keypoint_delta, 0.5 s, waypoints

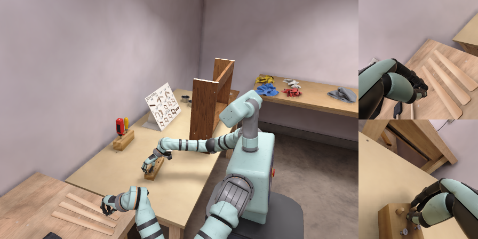R -151 1017 1205, -14 99 -8, -86 -16 -49, 11, tips 13 28 104, 17 51 105, 3 51 105. L -240 786 686, -24 97 10, 89 26 -38, 0, tips 11 -36 104, 19 -42 105, 3 -42 105. Base. Camera 1787, 2 47 88, 100 -4 0

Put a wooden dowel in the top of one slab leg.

R500501500490498494509502505t500508500i500495500m500491500 L500500500500500500500500500t501497499i500501500m500502499 B500500500
